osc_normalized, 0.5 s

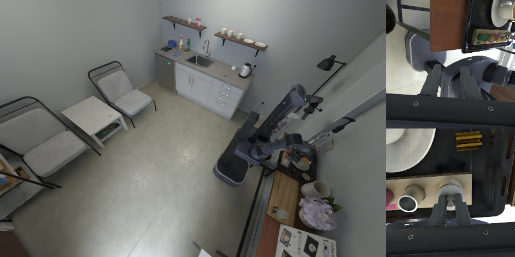R 335 -96 1070, 0 0 -100, 1 -100 0, 13. L 321 417 1215, 0 -57 -82, 0 -82 57, 31. Base. Camera -259 -1094 2167, -27 55 -79, 83 54 9

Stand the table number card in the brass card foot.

[0.002, -0.003, -0.018, -0.002, 0.003, 0.001, 0.49, 0.000, 0.000, 0.000, 0.000, 0.000, 0.000, 0.44, 0.000, 0.000, 0.000]
